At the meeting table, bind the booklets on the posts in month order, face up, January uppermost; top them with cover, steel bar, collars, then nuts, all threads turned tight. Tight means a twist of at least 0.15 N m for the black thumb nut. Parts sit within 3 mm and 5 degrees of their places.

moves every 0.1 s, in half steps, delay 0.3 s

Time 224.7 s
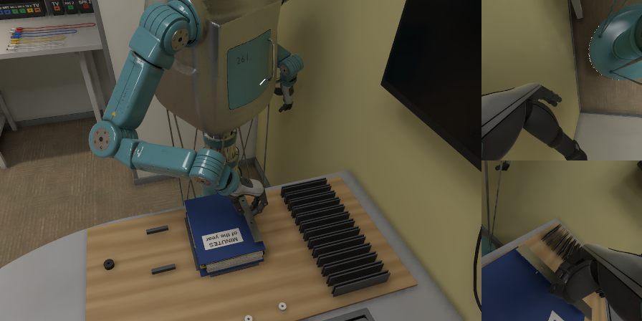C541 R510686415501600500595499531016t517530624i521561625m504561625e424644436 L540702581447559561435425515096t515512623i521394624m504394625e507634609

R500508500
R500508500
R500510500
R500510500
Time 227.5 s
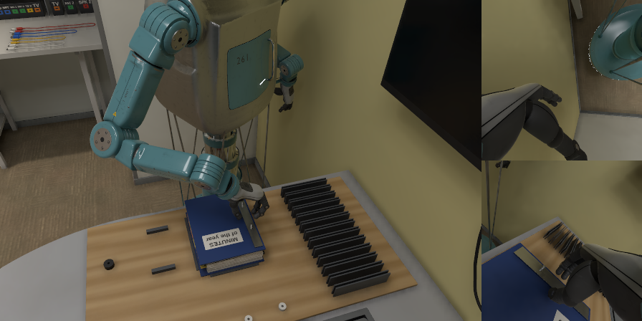C541 R510689415501600500595499531029t515524624i521567626m504568626e425645437 L540702581447559561435425515096t515512623i521394624m504394625e507634609

hold
hold
R500500500
hold
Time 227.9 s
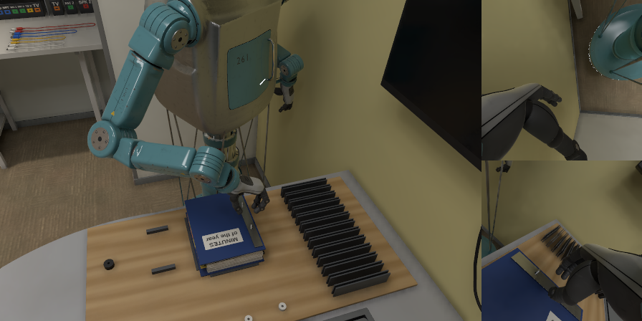C541 R510684415501600500595499532027t515526624i521567626m504568626e424644435 L540702581447559561435425515096t515512623i521394624m504394625e507634609

Rt500497501i500504501m500498499
Rt499487502i498516502m500486489
Rt499474502i496527501m501478472
Rt500469499i495529498m502479461
Rt500475496i496522496m502492465
Rm501498481
Rt500494498m500499492
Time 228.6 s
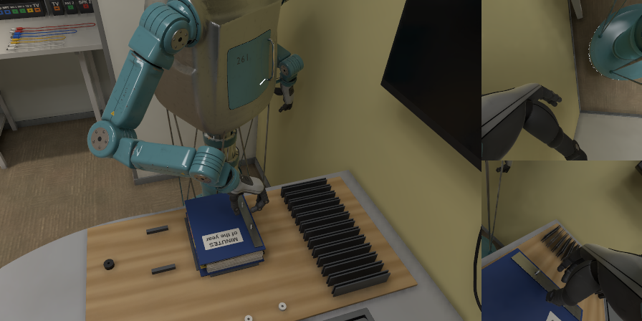C541 R510684415501600500595499532040t515513627i519583628m504553613e424643435 L540702581447559561435425515096t515512623i521394624m504394625e507634609

Rm500499495
hold
hold
hold
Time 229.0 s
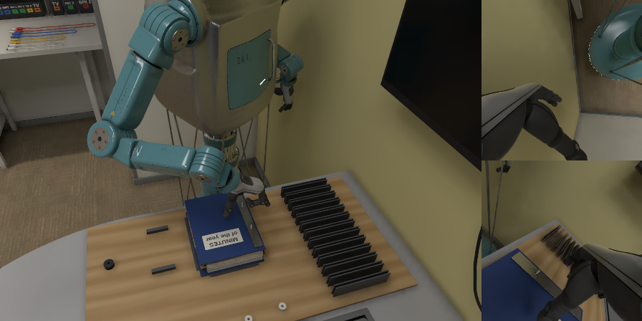C541 R510684415501600500595499532070t515489623i515605624m506544579e424643435 L540702581447559561435425515096t515512623i521394624m504394625e507634609

hold
R509498475504506502500t500510501i500495501
R516498449505514504500t500515501i500490501
R524502426506520505500t500515498i500488501
R528506415506524505500t500512492i500487495
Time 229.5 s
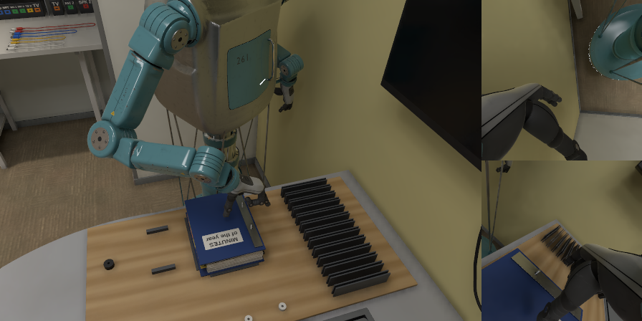C541 R510684415501600500595499532071t515488623i515605624m506543575e424644435 L540702581447559561435425515096t515512623i521394624m504394625e507634609

R532510410504526505500t501513483i500487488
R533514409501528504500t501510486i501487483
R533518412500530503500t501510490i501490487
R531524413500530503500t501511496i501490494
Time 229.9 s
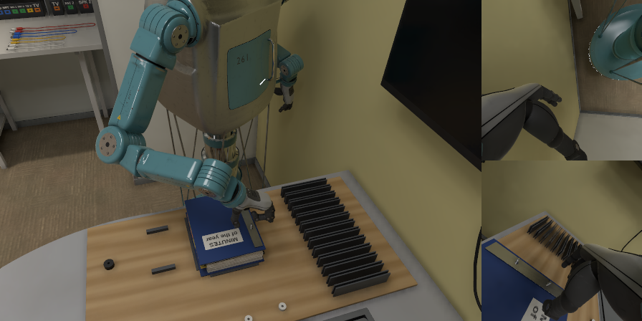C541 R514684402498600505598501519046t515506621i515590624m506543575e432644428 L540702581447559561435425515096t515512623i521394624m504394625e507634609

R531532416498530501500t500505499i500499499
R530538418497532500500t500504499i501496499m500500498
R528542422494532499500t499498500i500498500m500500499
R527542426492532499500t500501500i500495500
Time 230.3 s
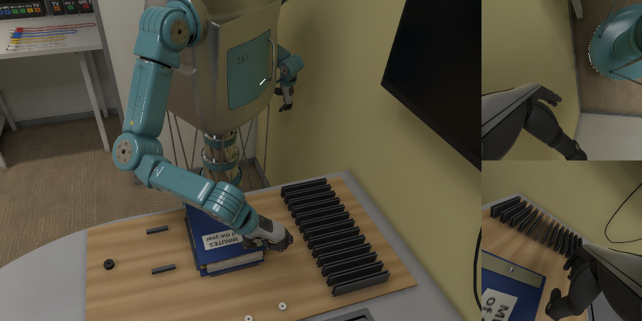C541 R521688383496600507600504498024t517520607i516575608m506543575e444643422 L540702581447559561435425515096t515512623i521394624m504394625e507634609

R522538437490528497500m500500501
R518532448490524497500t501503500i500499500
R513528465493516498500t501507498i501493498m500500499
R508524478494510499500t500501500i500499500m500501500
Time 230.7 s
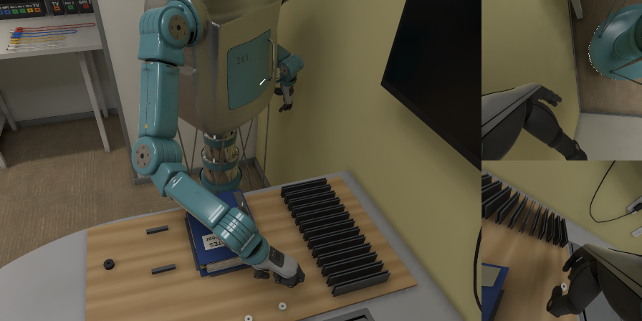C541 R527696366498600505597503476020t516522606i517571608m506543574e456643419 L540702581447559561435425515096t515512623i521394624m504394625e507634609

R503514490t500502499i501496499m500500499
R500506497497502500500t500498501i500503501m500500501
hold
hold
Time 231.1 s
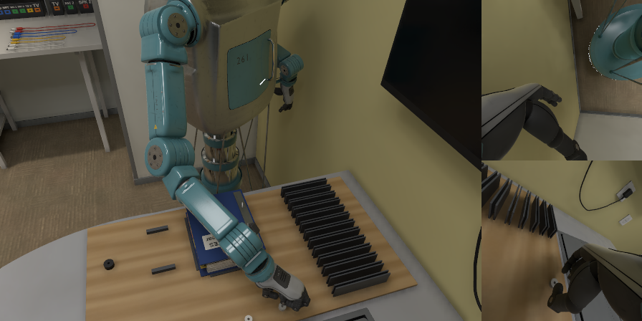C541 R530703358500600501593501463013t517527606i518566607m506543573e463642418 L540702581447559561435425515096t515512623i521394624m504394625e507634609

hold
hold
hold
R500508500
